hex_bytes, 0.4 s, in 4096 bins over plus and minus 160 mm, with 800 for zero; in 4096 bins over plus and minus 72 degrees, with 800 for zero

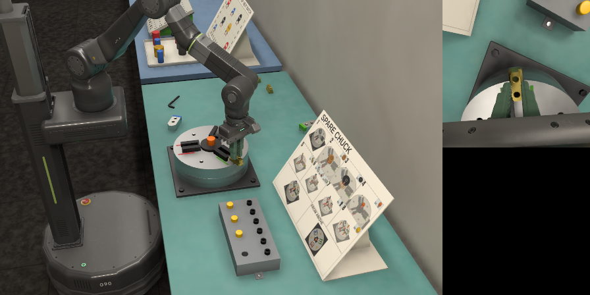R 44 924 1246, 0 100 0, -75 0 -66, 14. Base. Camera 1051, 0 59 81, 100 0 0

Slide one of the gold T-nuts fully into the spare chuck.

74D7FE84D800800800FFF800800800
